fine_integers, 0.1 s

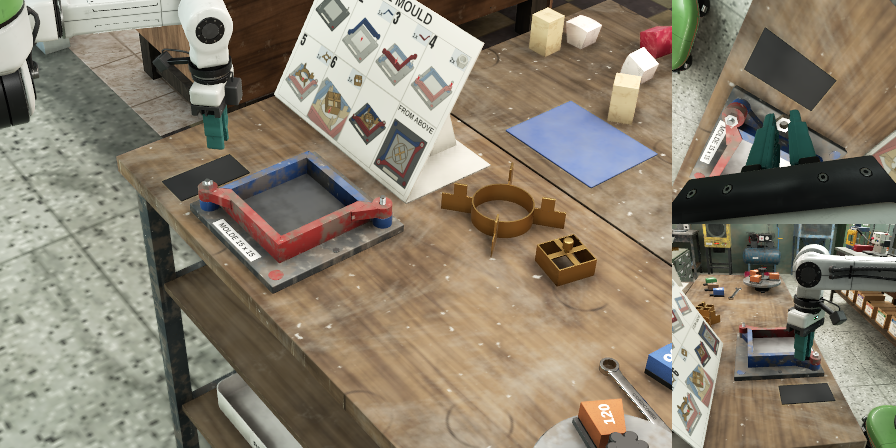R 747 203 104, 1 0 -100, 72 69 0, 16. Base. Camera 30 -1167 1164, 44 63 -63, 81 -58 -1
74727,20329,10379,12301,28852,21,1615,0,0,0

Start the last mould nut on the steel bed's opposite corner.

75855,18455,11042,9746,29834,-108,3,-1,0,0
